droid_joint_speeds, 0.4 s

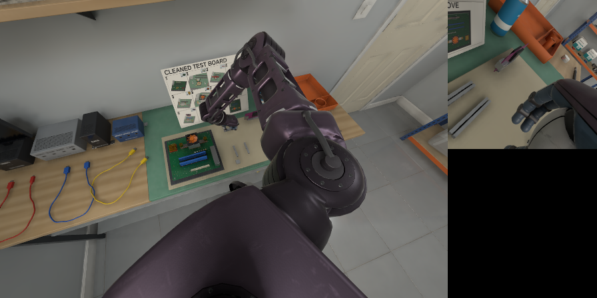R joints 89 42 -144 90 -105 72 -14, 410 -362 94, -1 -1 -100, -31 -95 2, 23, tips 12 21 104, 20 57 105, 5 57 105, -8 34 55, -18 33 50. Torso joints 799. Base. Head -42 62. Camera 100 -46 701, 35 -31 -88, -67 -74 0

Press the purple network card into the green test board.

[-0.19, 0.71, 0.34, 0.18, -1.13, -0.21, -0.91, 0.71, 0.000, 0.000, 0.000, 0.000, 0.000, 0.000, 0.000, 0.000, 0.000, 0.000, 0.000, 0.000, 0.000, 0.000, 0.000, 0.002, 0.000, 0.000, 0.000, 0.00, 0.00]
